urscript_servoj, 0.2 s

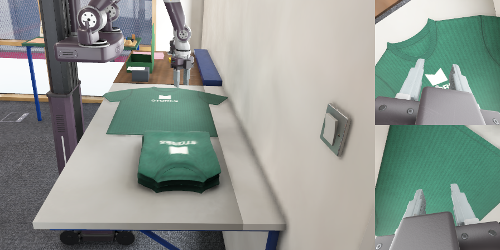R joints 2 39 13 105 1 23 49, 446 -201 204, 0 0 -100, -79 -62 0, 45. L joints 16 34 34 87 0 25 35, 441 300 177, 0 0 -100, 79 -62 0, 45. Torso joints 848. Base. Camera 390 -1601 632, 6 91 -41, 100 -5 5
servoj([0.0349, 0.6853, 0.2223, 1.8329, 0.0115, 0.4038, 0.8584]) # right
rq_move(133) # right
servoj([0.2853, 0.5905, 0.5887, 1.5209, 0.0026, 0.4443, 0.6179]) # left
rq_move(134) # left
set_torso([0.848])
set_base([0.000, 0.000, 0.0000])

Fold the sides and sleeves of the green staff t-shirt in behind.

servoj([0.0954, 0.7539, 0.2251, 1.7686, -0.0021, 0.3863, 0.9326]) # right
servoj([0.2805, 0.6586, 0.5781, 1.4589, 0.0023, 0.4409, 0.7452]) # left
